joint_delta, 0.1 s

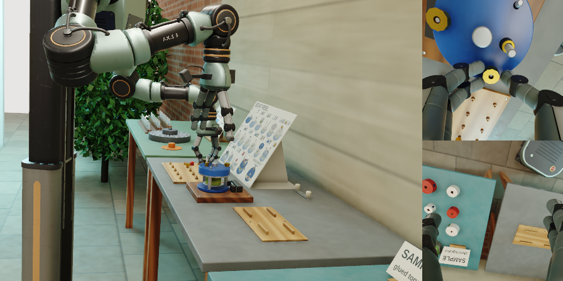R joints 0 54 125 59 -108 -91, 383 -370 349, 3 0 -100, -50 87 -1, 126, tips 0 -75 146, 12 74 147, -12 74 147. L joints -13 22 106 21 -92 39, 347 334 127, -1 0 -100, -84 -54 1, 19, tips 0 18 146, 12 -18 147, -12 -17 147. Torso joints 930. Base. Camera 407 -1477 519, -2 98 -18, 100 4 7

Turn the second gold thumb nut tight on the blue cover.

Rt500500500i500500500m500500500 L501496500493501788499t500499500i500501500m500501500 B500500500
